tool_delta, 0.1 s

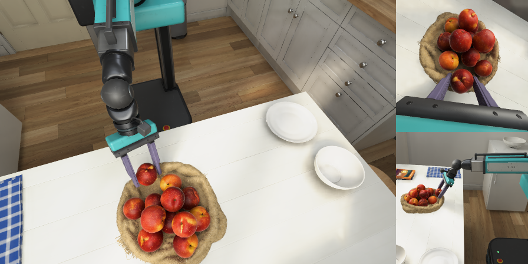R -142 628 247, 17 89 -43, -80 -14 -59, 64. Camera 695, 2 84 55, 100 -2 0

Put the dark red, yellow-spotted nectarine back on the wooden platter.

R496499515500501501498
